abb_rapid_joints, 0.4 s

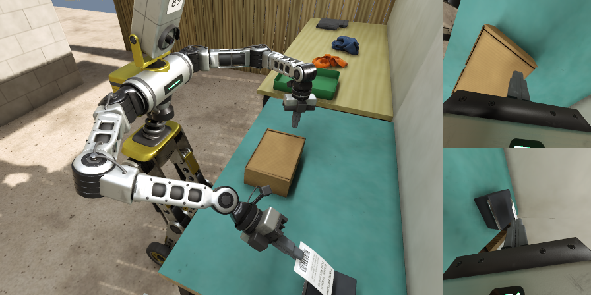R joints 99 59 -112 85 -136 27 -30, 665 -370 178, 88 0 -47, 47 0 88, 0. L joints 90 30 -81 74 88 -97 -21, 541 168 158, 2 -3 -100, 91 42 0, 0. Torso joints 426. Base. Camera 640 -700 745, -33 69 -65, 90 43 -1
T_ROB_R: MoveAbsJ [99.4,59.1,-111.5,85.0,-135.7,27.3,-29.7], vmax, fine, tool0;
T_ROB_R: g_MoveTo 0.0;
T_ROB_L: MoveAbsJ [90.3,30.4,-81.1,73.9,88.5,-96.7,-21.5], vmax, fine, tool0;
T_ROB_L: g_MoveTo 0.0;
Set_torso [425.6];
Set_base [0.0,0.0,0.0];

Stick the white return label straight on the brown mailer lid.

T_ROB_R: MoveAbsJ [100.9,58.8,-111.7,91.2,-140.5,32.7,-23.2], vmax, fine, tool0;
T_ROB_L: MoveAbsJ [90.6,30.4,-81.0,73.8,88.7,-97.1,-21.5], vmax, fine, tool0;
Set_torso [421.8];
Set_base [0.1,0.0,0.0];
